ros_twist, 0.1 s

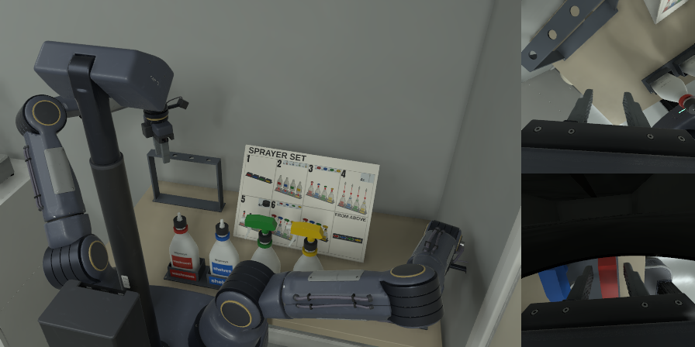R 302 -599 930, 0 0 -100, -100 1 0, 46. L 507 184 1137, 0 0 -100, -69 -72 0, 46. Base. Camera -577 -392 1891, 80 20 -57, 24 -97 -1

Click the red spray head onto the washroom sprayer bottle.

right_twist: {linear: {x: 0.000, y: 0.000, z: 0.000}, angular: {x: 0.00, y: 0.00, z: 0.00}}
right_gripper: {position: 0.006}
left_twist: {linear: {x: 0.000, y: 0.000, z: 0.000}, angular: {x: 0.00, y: 0.00, z: 0.00}}
left_gripper: {position: 0.046}
cmd_vel: {linear: {x: 0.000, y: 0.000}, angular: {z: 0.00}}
